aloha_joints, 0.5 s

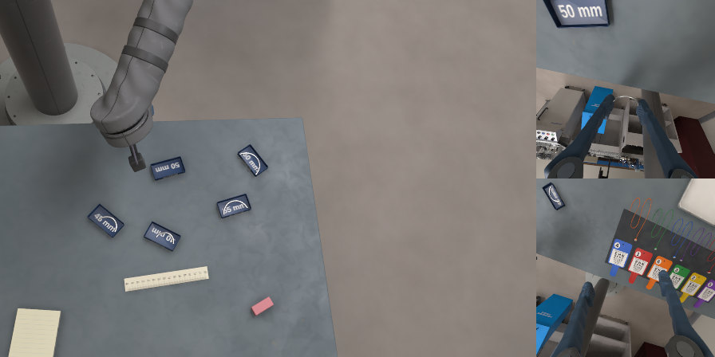R joints 83 71 -75 122 135 -122 92, 420 -341 207, 0 0 -100, 2 -100 0, 124. L joints 85 -3 -112 54 153 -119 67, 492 9 47, -44 24 -87, -47 -88 -1, 45. Camera 982 -226 1110, -18 34 -92, 60 78 17
[1.486, -0.049, -1.949, 0.945, 2.668, -2.081, 1.174, 0.36, 1.446, 1.233, -1.305, 2.126, 2.353, -2.133, 1.605, 1.00]

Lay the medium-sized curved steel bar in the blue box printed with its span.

[1.476, 0.087, -1.795, 1.189, 2.352, -1.943, 0.827, 0.34, 1.447, 1.233, -1.305, 2.126, 2.353, -2.134, 1.605, 1.00]
